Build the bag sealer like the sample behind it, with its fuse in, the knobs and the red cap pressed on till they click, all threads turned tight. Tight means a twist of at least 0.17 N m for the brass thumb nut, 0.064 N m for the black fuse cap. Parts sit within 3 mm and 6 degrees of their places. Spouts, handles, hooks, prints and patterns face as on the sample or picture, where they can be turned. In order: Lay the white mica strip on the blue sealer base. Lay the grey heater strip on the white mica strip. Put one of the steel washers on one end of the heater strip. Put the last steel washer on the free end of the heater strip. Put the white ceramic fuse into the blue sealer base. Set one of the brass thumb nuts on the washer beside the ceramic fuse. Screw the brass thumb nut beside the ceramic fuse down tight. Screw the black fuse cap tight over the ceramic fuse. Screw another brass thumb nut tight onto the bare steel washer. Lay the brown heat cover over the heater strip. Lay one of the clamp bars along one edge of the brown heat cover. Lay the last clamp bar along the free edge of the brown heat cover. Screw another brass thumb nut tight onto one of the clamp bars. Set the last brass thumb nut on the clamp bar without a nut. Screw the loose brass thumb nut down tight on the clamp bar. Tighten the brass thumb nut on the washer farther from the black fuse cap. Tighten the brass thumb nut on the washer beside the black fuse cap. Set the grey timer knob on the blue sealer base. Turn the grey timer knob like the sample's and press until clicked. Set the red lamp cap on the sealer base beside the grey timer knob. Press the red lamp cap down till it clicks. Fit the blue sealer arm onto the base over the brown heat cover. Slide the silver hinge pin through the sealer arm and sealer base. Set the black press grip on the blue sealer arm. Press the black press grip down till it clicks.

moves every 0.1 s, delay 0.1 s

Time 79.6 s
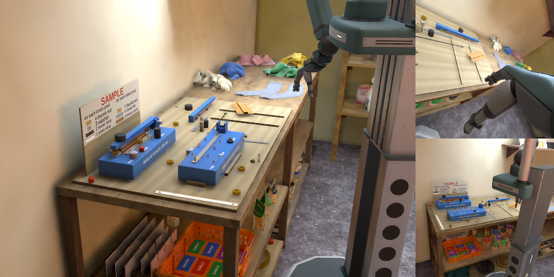C522 R597628695500600500464500593096t515488623i521606624m504606625e596497709

hold
Rm500498500
Ri498500500m500481499
Ri496500500m500456485
Ri495500500m501446462
Rm502460457
Ri498500500m502483470
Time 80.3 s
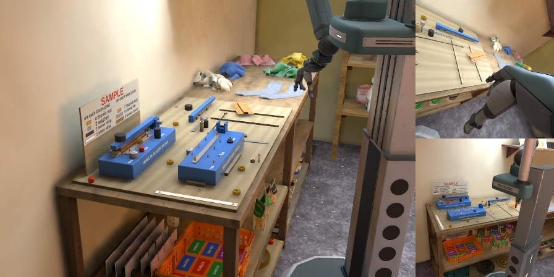C522 R597628695500600500464500593076t515488623i517605624m505552599e596497709

hold
Rm500499494
Rt500501500i500499500m500500495
R497500507t500512501i500489501
R492500517t500513501i500487501
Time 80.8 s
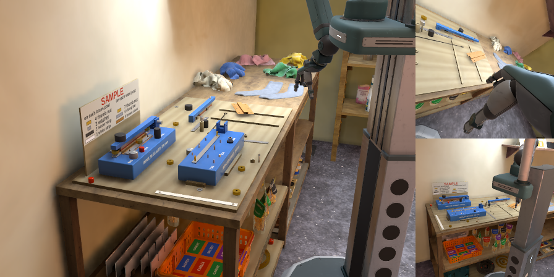C522 R597628696500600500464500593069t515489623i516604624m506543575e596497709

R487500527500499500500t500513499i499485495
R483499536t500511493i500486487
R481499541t500513485i500487484
R481499542t500511484i501490488
R481499541500499500500t501511489i501491495
